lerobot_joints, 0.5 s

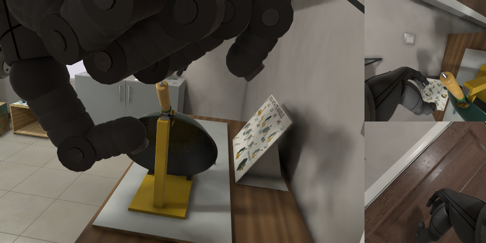R joints 68 55 -33 113 38 -72 40, 601 -281 508, 64 0 -77, 77 0 64, 23, tips 13 15 91, 14 64 91, 5 36 62, -9 33 56, -18 33 50. L joints 159 39 -144 120 82 -74 43, 482 283 441, 1 65 -76, -99 11 8, 39, tips 12 -14 105, 20 -65 105, 5 -65 105, -8 -34 55, -18 -32 50. Torso joints 784. Base. Camera 608 -370 538, -12 94 -33, 98 15 8
{"right_j1.pos": 67.8, "right_j2.pos": 54.8, "right_j3.pos": -33.5, "right_j4.pos": 113.2, "right_j5.pos": 38.0, "right_j6.pos": -72.2, "right_j7.pos": 40.1, "right_grip.pos": 28, "right_thumb_x.pos": 13.3, "right_thumb_y.pos": 14.7, "right_thumb_z.pos": 90.6, "right_index_x.pos": 13.7, "right_index_y.pos": 63.9, "right_index_z.pos": 91.1, "right_middle_x.pos": 5.3, "right_middle_y.pos": 36.4, "right_middle_z.pos": 62.1, "right_ring_x.pos": -8.6, "right_ring_y.pos": 33.4, "right_ring_z.pos": 55.9, "right_little_x.pos": -17.8, "right_little_y.pos": 33.2, "right_little_z.pos": 50.3, "left_j1.pos": 158.8, "left_j2.pos": 38.9, "left_j3.pos": -144.2, "left_j4.pos": 120.4, "left_j5.pos": 82.4, "left_j6.pos": -74.2, "left_j7.pos": 43.2, "left_grip.pos": 49, "left_thumb_x.pos": 12.2, "left_thumb_y.pos": -13.6, "left_thumb_z.pos": 104.8, "left_index_x.pos": 20.4, "left_index_y.pos": -65.5, "left_index_z.pos": 105.5, "left_middle_x.pos": 5.3, "left_middle_y.pos": -65.1, "left_middle_z.pos": 105.1, "left_ring_x.pos": -8.1, "left_ring_y.pos": -34.1, "left_ring_z.pos": 55.0, "left_little_x.pos": -18.3, "left_little_y.pos": -32.4, "left_little_z.pos": 49.6, "t1.pos": 784.1, "forward.pos": 0.0, "left.pos": 0.0, "turn_left.pos": 0.0}

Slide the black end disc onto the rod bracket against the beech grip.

{"right_j1.pos": 67.8, "right_j2.pos": 54.8, "right_j3.pos": -33.5, "right_j4.pos": 113.2, "right_j5.pos": 37.9, "right_j6.pos": -72.3, "right_j7.pos": 40.1, "right_grip.pos": 29, "right_thumb_x.pos": 13.3, "right_thumb_y.pos": 14.8, "right_thumb_z.pos": 90.6, "right_index_x.pos": 13.4, "right_index_y.pos": 64.8, "right_index_z.pos": 92.0, "right_middle_x.pos": 5.3, "right_middle_y.pos": 36.7, "right_middle_z.pos": 61.9, "right_ring_x.pos": -8.6, "right_ring_y.pos": 33.3, "right_ring_z.pos": 55.8, "right_little_x.pos": -17.5, "right_little_y.pos": 33.2, "right_little_z.pos": 50.5, "left_j1.pos": 148.9, "left_j2.pos": 62.0, "left_j3.pos": -144.5, "left_j4.pos": 112.6, "left_j5.pos": 67.4, "left_j6.pos": -75.0, "left_j7.pos": 41.6, "left_grip.pos": 48, "left_thumb_x.pos": 12.2, "left_thumb_y.pos": -13.8, "left_thumb_z.pos": 104.7, "left_index_x.pos": 20.3, "left_index_y.pos": -65.6, "left_index_z.pos": 105.4, "left_middle_x.pos": 5.3, "left_middle_y.pos": -65.2, "left_middle_z.pos": 105.1, "left_ring_x.pos": -8.1, "left_ring_y.pos": -34.1, "left_ring_z.pos": 55.2, "left_little_x.pos": -17.3, "left_little_y.pos": -32.8, "left_little_z.pos": 48.8, "t1.pos": 784.3, "forward.pos": 0.0, "left.pos": 0.1, "turn_left.pos": 0.0}
